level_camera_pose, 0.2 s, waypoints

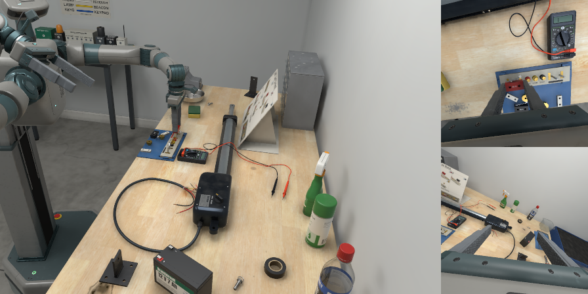R -367 361 905, 85 50 -15, -1 -27 -96, 128. L -163 755 1428, -1 100 0, -14 0 -99, 48. Base. Camera 1721, 3 51 86, 100 -6 0
R408590476585550485499473404128 L459689607499600500486500401048 B500500500

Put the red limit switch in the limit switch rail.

L459691607500600501487501401040 B500499500
